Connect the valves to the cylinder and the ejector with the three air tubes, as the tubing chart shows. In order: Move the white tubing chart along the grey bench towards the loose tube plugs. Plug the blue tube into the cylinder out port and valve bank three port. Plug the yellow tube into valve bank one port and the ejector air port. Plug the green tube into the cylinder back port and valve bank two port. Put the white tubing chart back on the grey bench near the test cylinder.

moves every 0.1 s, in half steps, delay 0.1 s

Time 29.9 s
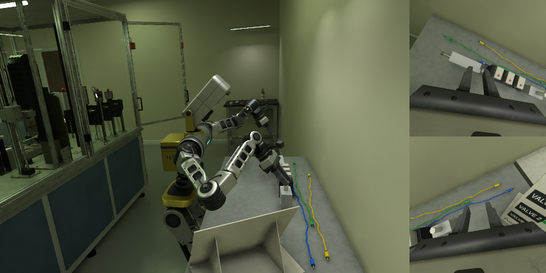C516 R577622489557577470453500412036e501613461 L595610628554584500507495400024e548600687

R537534470500538500500e536506519 L521524492496466513500e519474474
R530536468498538500500e527492511 L519526492498466511500e516464479
R526534464498536498500e520482506 L519524492498464511500e518472476
R521534461500536498500e517480505 L517526491496466513500e521480471
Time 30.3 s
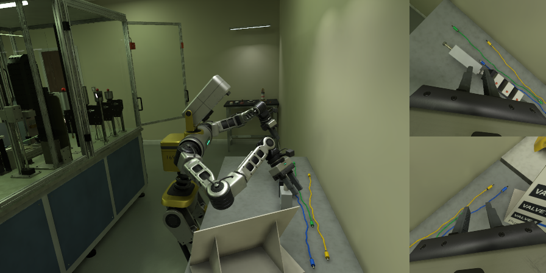C516 R584629482546577455430500428036e507612464 L600616626545589511532495406024e553595681

R519534460500538500500e518486509 L519528492496466513500e517484470
R512534459500538500500e518488509 L521536492498466511500e519488470
R508534456500538500500e516490507 L524544487498466511500e519488470
R503536453500538500500e511488506 L524548487496466511500e518486466
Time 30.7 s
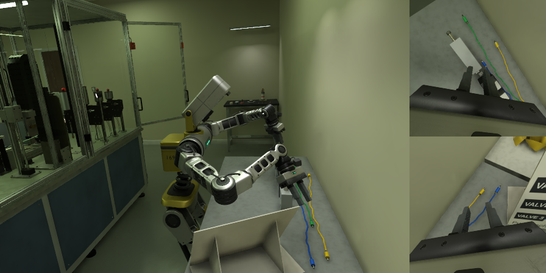C516 R587637474532577444413500450036e511609466 L604623624533593519556498417024e557592675

R499536451500538500500e511494506 L524550487496464511500e516488468
R494534450500538500500 L522552490498466511500e518502466
R490536449500536500500e509502506 L520552488498466511500e519516464
R488536447500536500500e507498505 L518554488496466513500e519520462
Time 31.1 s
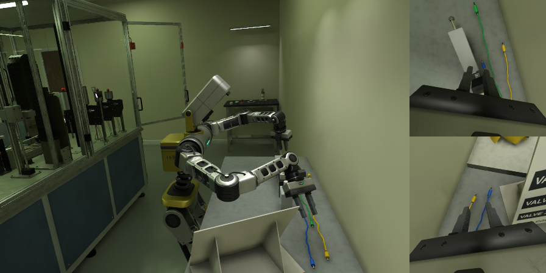C516 R587644463515577438403500477036e514609468 L609634621519595524575502434024e561592667

R488534447500538500500e512500508 L520554488496466513500
R488534449500538500500 L520554488498466511500
R488536451500536500500 L520554486498466511500
R487542456500532500500 L520554486496466511500
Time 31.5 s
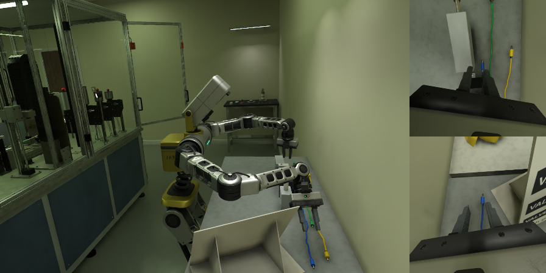C516 R584652452497577436400500505036e516610470 L613645619504597525589508456024e564597658

R491546465500526500500 L520554486496466511500
R494544481500514500500 L516556489498470509500
R499538494 L513556491499478506500
R500524500 L507550495499488504500
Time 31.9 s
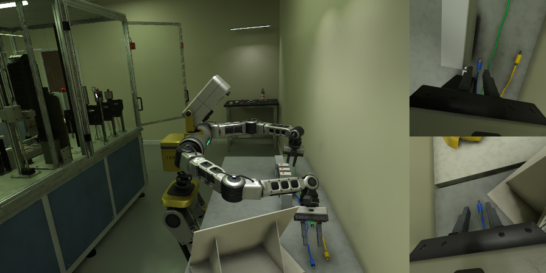C516 R583661446487577437402500520036e518614472 L617657616490597522596515478024e566603648

R500512502 L502540498
L500524500
L500510500
L500502500
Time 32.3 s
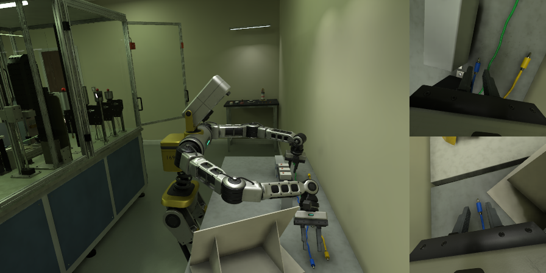C516 R583664446487577437402500520036e518614472 L618664615488597521597516481024e566606646

hold
hold
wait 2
R498500500
hold
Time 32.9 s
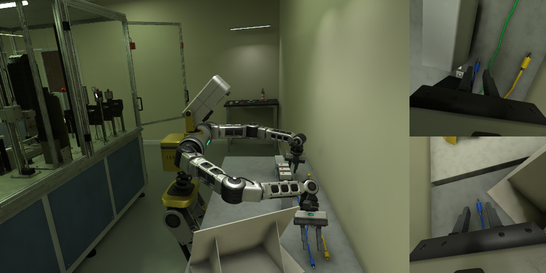C516 R583664446487577437402500520036e518614472 L618665615488597521597516481024e566606646

hold
hold
R496518491 L498514498500502500500
R495536485 L496526499
R495540485 L496530499500502500500
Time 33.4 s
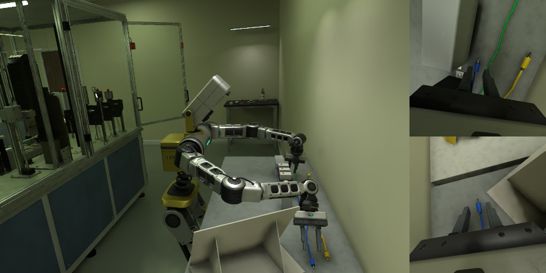C516 R582666445487577437402500520036e518616472 L617667615488597522597516480024e566607647

R498532492 L498524500
R499528496 L496522501
R500524500 L496522501
R500514500 L496522501
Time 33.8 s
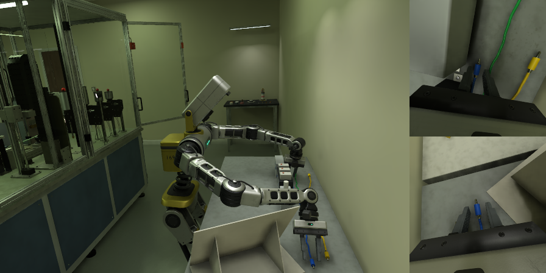C516 R581673443487577437402500520036e518618473 L617672615489597522597516479024e566610647

L498518500
L498510500
hold
hold
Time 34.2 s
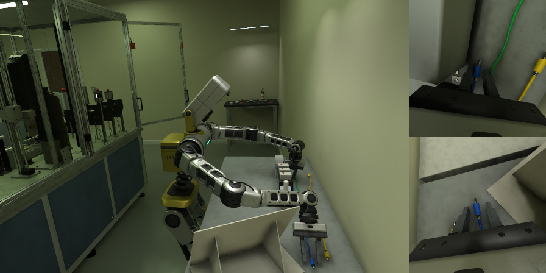C516 R581674443487577437402500520036e518618473 L616674616489597522597516479024e566610647

R500500500500500500464 L500504498500500500476
hold
hold
hold
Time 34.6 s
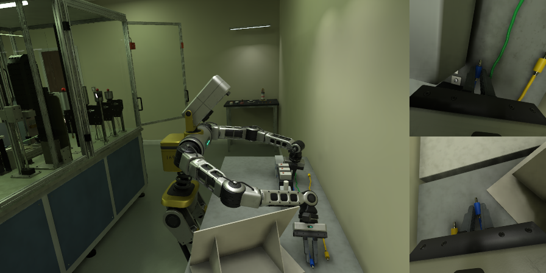C516 R581674443487577437402500520012e518618473 L616675615489597522597515479012e566611647

hold
hold
R502478508 L498480500
R503454514 L498456502
R504430520 L501430504
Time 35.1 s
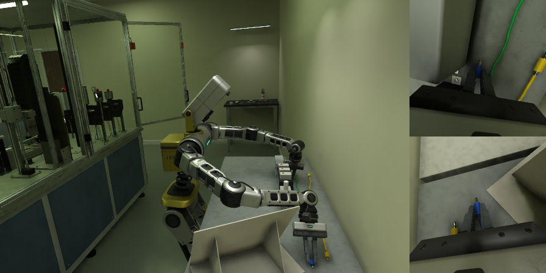C516 R582671444487577437402500520012e518617472 L616672615489597522597515479012e566609648

R503420524 L501418506500502500500
R503410528500496500500 L500412510500506498500
R502406530500490500500e498450488 L500408518499510496500
R498402533500486500500e491444485 L497404525497514494500
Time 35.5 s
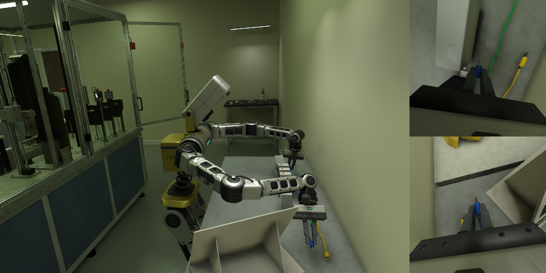C516 R582654449489577437402500517012e517609470 L616655617491597522596514476012e566600653

R497402535500484500500e491438487 L497402527497516493500
R497402537500484500500e495428493 L498402529498516492500e485438536
R499400537500484500500e494420499 L498402529498516492500e480424532
R497400537500484502500e493418503 L496402529497516493500e477430529
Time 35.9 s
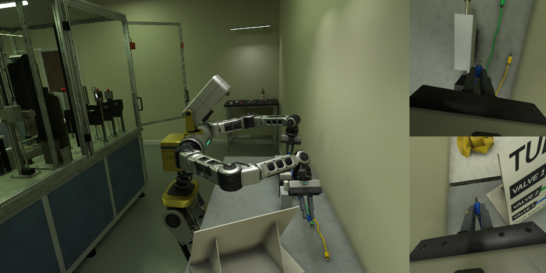C516 R582632457497577436400501505012e516594469 L616634623499598521593508465012e562587661

R495402538500482502500e489418508 L491402528497518493500e473438530
R484408544500480500500e479420506 L479410530497520493500e465440539
R471418550500478500500e468426502 L465420531497522493500e459448549
R462442548500472500500e456440494 L454444527497528494500e459464553
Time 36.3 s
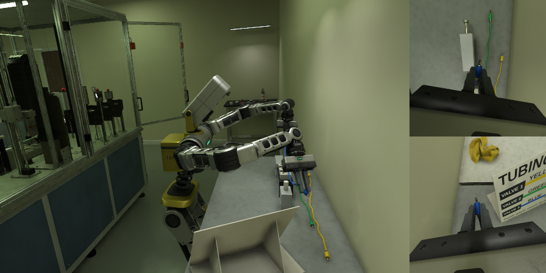C516 R580612466506576436400500491012e511577470 L612614629508598517588502452012e555574669

R460466545500466500500e446454486 L449466522500532498500e461476550
R451486542500464500500e439468481 L443484519500536502500e461490550
R444496546500464502500e437476480 L434494519500536502500e462502554
R442504550502464502500e443492479 L432504517500536500500
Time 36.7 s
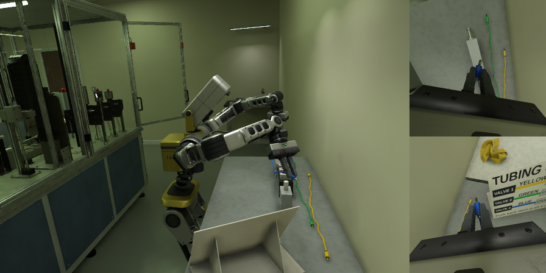C516 R570605476522576439406500467012e499569466 L601607634513598514573500432012e546572681

R447508553502464502500 L434512517500536500500
R454516556500464500500 L442524517500536502500
R463522562500464500500 L453532519500536500500
R474532576500468502500 L465538519501532494500
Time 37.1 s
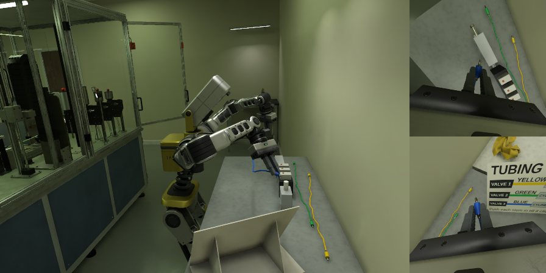C516 R559608488537576447418500442012e491571462 L587610638517598510553500415012e539577691

R485544589500472502500 L477540517503526485500
R500552596500476500500e552480528 L489542516503522483500
R512554593502478500500e565478540 L495544515501522485500
R518556594502478502500 L499548515501522485500
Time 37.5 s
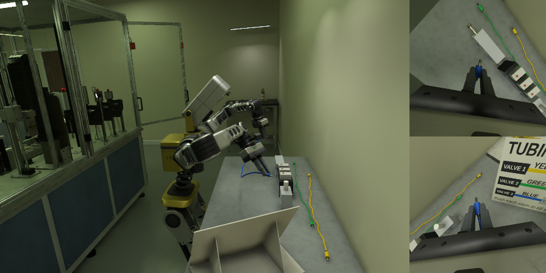C516 R557617506547576455431500427012e501567468 L583619642529596508535497406012e531585699

R518556594502476502500 L503550514503522483500
R518554592500476500500 L503552514503522483500
R518554592500478500500 L505554513503522483500
R518556594502478500500e575508569 L505554513501522484500
